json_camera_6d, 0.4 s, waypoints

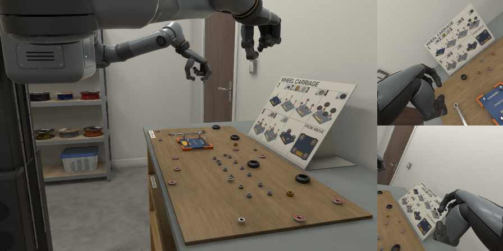R 178 -177 704, 21 78 59, 67 -55 49, 9, tips 17 28 108, 26 64 109, 6 44 75, -13 40 66. L 38 -188 1180, 0 97 23, -98 4 -19, 10, tips 17 -28 108, 26 -65 109, 6 -44 75, -13 -40 67. Base. Camera 1243, 0 -97 -23
{"right": {"position": [0.178, -0.177, 0.704], "rotation": [-0.709, -0.290, 0.643, 0.673, -0.551, 0.493], "gripper": 0.009, "thumb": [0.017, 0.028, 0.108], "index": [0.026, 0.064, 0.109], "middle": [0.006, 0.044, 0.075], "ring": [-0.013, 0.040, 0.066]}, "left": {"position": [0.038, -0.188, 1.180], "rotation": [0.193, 0.228, -0.954, -0.981, 0.045, -0.188], "gripper": 0.010, "thumb": [0.017, -0.028, 0.108], "index": [0.026, -0.065, 0.109], "middle": [0.006, -0.044, 0.075], "ring": [-0.013, -0.040, 0.067]}, "base": [0.000, 0.000, 0.000]}

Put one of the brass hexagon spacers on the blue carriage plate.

{"right": {"position": [0.158, -0.049, 0.637], "rotation": [-0.705, -0.166, 0.689, 0.709, -0.178, 0.682], "gripper": 0.010, "thumb": [0.017, 0.027, 0.107], "index": [0.026, 0.065, 0.109], "middle": [0.006, 0.044, 0.076], "ring": [-0.013, 0.040, 0.066]}, "left": {"position": [0.045, -0.179, 1.176], "rotation": [0.124, 0.231, -0.965, -0.992, 0.029, -0.120], "gripper": 0.010, "thumb": [0.017, -0.027, 0.107], "index": [0.026, -0.065, 0.109], "middle": [0.006, -0.044, 0.076], "ring": [-0.013, -0.040, 0.068]}, "base": [0.000, 0.000, 0.000]}
